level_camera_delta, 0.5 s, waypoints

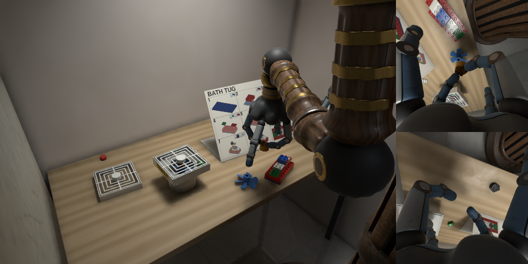R 602 562 1026, 0 100 0, -99 0 -10, 41, tips 0 -30 163, 146 0 158, 0 30 163, -143 0 160. L 217 499 743, -1 100 -1, 82 0 -58, 24, tips 0 21 163, 117 0 177, 0 -23 164, -117 0 176. Base. Camera 1432, -1 51 86, 100 2 0

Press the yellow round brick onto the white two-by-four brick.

R500500500500500500501t500500500i499500500m500500500r496500496 L578574545500505498485t500481484i499500501m499530475r501500501 B500500500
